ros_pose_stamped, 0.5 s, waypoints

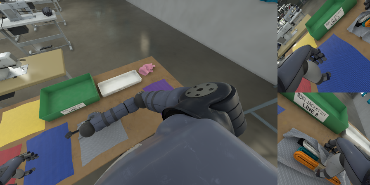R 450 65 29, 0 0 -100, 96 -28 0, 64, tips 15 7 125, 21 86 125, 4 86 125, -12 82 121, -28 84 110. L 423 392 103, 5 -2 -100, -94 34 -5, 36, tips 15 -21 124, 21 -72 125, 4 -72 125, -12 -73 121, -27 -75 109. Base. Head -40 56. Camera 104 -45 700, 43 -36 -83, -64 -77 0
right_pose: {position: {x: 0.4503, y: 0.0646, z: 0.0292}, orientation: {x: -0.800, y: -0.600, z: -0.003, w: 0.001}}
right_gripper: {position: 0.0639}
right_thumb: {thumb_x: 0.0150, thumb_y: 0.0072, thumb_z: 0.1246}
right_index: {index_x: 0.0207, index_y: 0.0864, index_z: 0.1253}
right_middle: {middle_x: 0.0042, middle_y: 0.0858, middle_z: 0.1254}
right_ring: {ring_x: -0.0124, ring_y: 0.0816, ring_z: 0.1214}
right_little: {little_x: -0.0278, little_y: 0.0835, little_z: 0.1097}
left_pose: {position: {x: 0.4233, y: 0.3924, z: 0.1030}, orientation: {x: -0.573, y: 0.819, z: -0.022, w: 0.014}}
left_gripper: {position: 0.0359}
left_thumb: {thumb_x: 0.0151, thumb_y: -0.0211, thumb_z: 0.1239}
left_index: {index_x: 0.0209, index_y: -0.0722, index_z: 0.1254}
left_middle: {middle_x: 0.0040, middle_y: -0.0720, middle_z: 0.1253}
left_ring: {ring_x: -0.0124, ring_y: -0.0728, ring_z: 0.1213}
left_little: {little_x: -0.0274, little_y: -0.0749, little_z: 0.1091}
base: {forward: 0.0000, left: 0.0000, turn_left: 0.000}
head: {pan: -0.695, tilt: 0.976}

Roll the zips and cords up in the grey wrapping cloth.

right_pose: {position: {x: 0.4498, y: 0.0646, z: 0.0275}, orientation: {x: -0.800, y: -0.600, z: -0.002, w: 0.001}}
right_gripper: {position: 0.0574}
right_thumb: {thumb_x: 0.0148, thumb_y: 0.0084, thumb_z: 0.1236}
right_index: {index_x: 0.0207, index_y: 0.0846, index_z: 0.1252}
right_middle: {middle_x: 0.0042, middle_y: 0.0847, middle_z: 0.1253}
right_ring: {ring_x: -0.0124, ring_y: 0.0862, ring_z: 0.1214}
right_little: {little_x: -0.0267, little_y: 0.0855, little_z: 0.1098}
left_pose: {position: {x: 0.4235, y: 0.3924, z: 0.1030}, orientation: {x: -0.573, y: 0.819, z: -0.022, w: 0.014}}
left_thumb: {thumb_x: 0.0153, thumb_y: -0.0209, thumb_z: 0.1239}
left_index: {index_x: 0.0209, index_y: -0.0718, index_z: 0.1253}
left_middle: {middle_x: 0.0040, middle_y: -0.0725, middle_z: 0.1252}
left_ring: {ring_x: -0.0124, ring_y: -0.0727, ring_z: 0.1213}
left_little: {little_x: -0.0273, little_y: -0.0749, little_z: 0.1090}
